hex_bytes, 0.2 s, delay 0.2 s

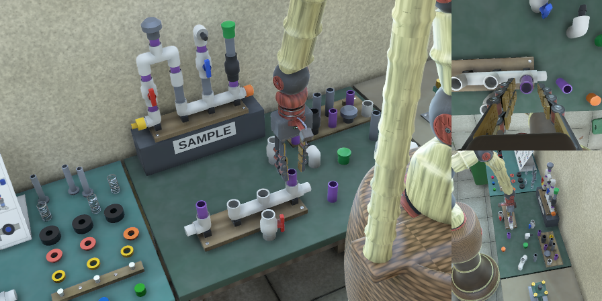R 90 945 1021, 0 100 -1, 92 0 38, 42. Base. Camera 1087, -6 65 76, 100 9 0

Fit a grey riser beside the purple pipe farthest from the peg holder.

8B59C0731800800800A5C800800800
